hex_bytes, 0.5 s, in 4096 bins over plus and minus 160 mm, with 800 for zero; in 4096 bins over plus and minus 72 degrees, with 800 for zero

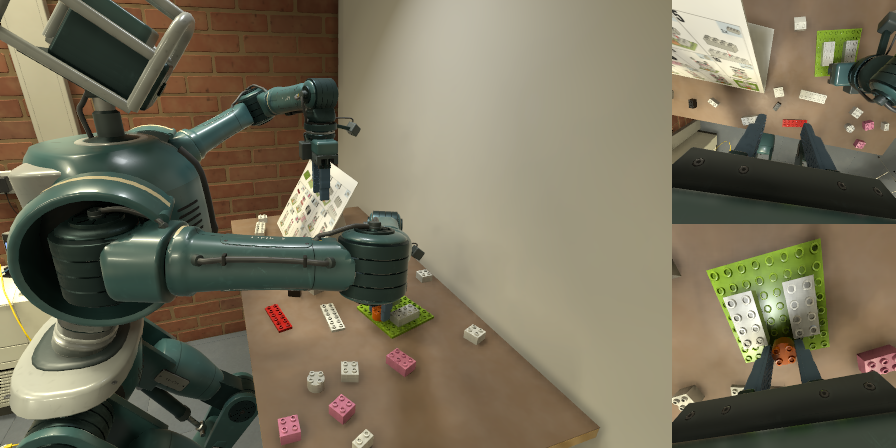R 99 499 676, 0 100 1, 55 0 -83, 30. L -34 252 788, -1 100 0, 30 0 -95, 49. Base. Camera 1287, 0 39 92, 100 0 0

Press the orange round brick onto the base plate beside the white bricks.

7F47E7814800800800D0A8008008008008008008E3800800800
